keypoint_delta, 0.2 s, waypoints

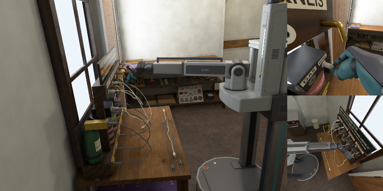R -191 500 1676, -61 79 -5, -9 0 100, 0, tips 12 45 121, 16 62 122, 6 39 80, -8 28 66, -17 31 58. Base. Camera 798, -3 34 94, 100 8 0

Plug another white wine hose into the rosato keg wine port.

R501500500501499485498499514t504477501i499511501m500498504r499502510l500500508 B500500500
